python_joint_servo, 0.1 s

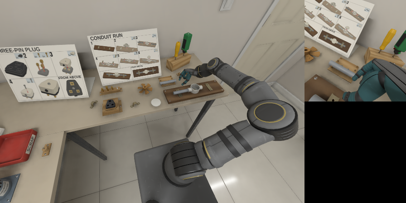R joints -83 -49 -102 100 -14 43 -17, 477 -178 78, 1 42 -91, 100 -2 0, 19, tips 13 18 105, 13 61 106, 5 37 62. Torso joints 464. Base. Head -16 53. Camera 11 138 578, 58 -16 -80, -27 -96 0
arm.servo_j([-1.453, -0.851, -1.773, 1.738, -0.246, 0.753, -0.300])
arm.gripper.move(0.019)
arm.move_thumb(0.013, 0.018, 0.105)
arm.move_index(0.013, 0.061, 0.106)
arm.move_middle(0.005, 0.037, 0.062)
torso.move(0.464)
base.move(0.000, 0.000, 0.000)
head.move(-0.272, 0.923)

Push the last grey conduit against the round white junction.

arm.servo_j([-1.669, -0.856, -1.872, 1.631, -0.284, 0.706, -0.220])
arm.move_index(0.012, 0.061, 0.106)
head.move(-0.274, 0.923)
